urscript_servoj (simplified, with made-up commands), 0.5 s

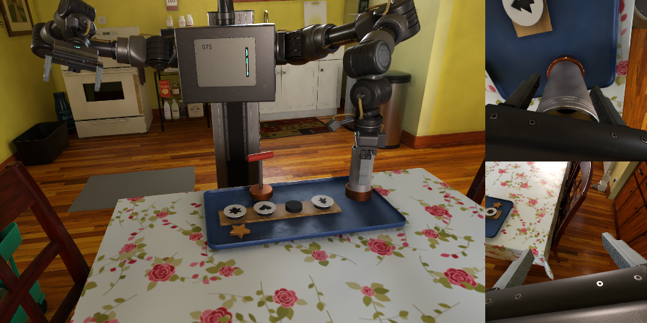R joints 116 76 -79 138 -73 -10 -64, 499 -363 317, 79 21 -58, 46 -83 32, 110. L joints 111 44 -126 91 -68 15 -145, 552 400 71, 0 0 -100, -98 17 0, 81. Torso joints 628. Base. Camera 1356 174 458, -91 -10 -40, -9 100 -4
right: servoj([2.0236, 1.3221, -1.3809, 2.4022, -1.2772, -0.1733, -1.1222])
right: rq_move(0)
left: servoj([1.9346, 0.7595, -2.2027, 1.5838, -1.1939, 0.2553, -2.5259])
left: rq_move(68)
set_torso([0.628])
set_base([0.000, 0.000, 0.0000])

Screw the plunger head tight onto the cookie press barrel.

right: servoj([2.0243, 1.3240, -1.3803, 2.4021, -1.2770, -0.1717, -1.1235])
left: servoj([2.0483, 0.7548, -2.1527, 1.5816, -1.3277, 0.3377, -2.0405])
left: rq_move(69)
set_base([0.000, 0.000, 0.0001])
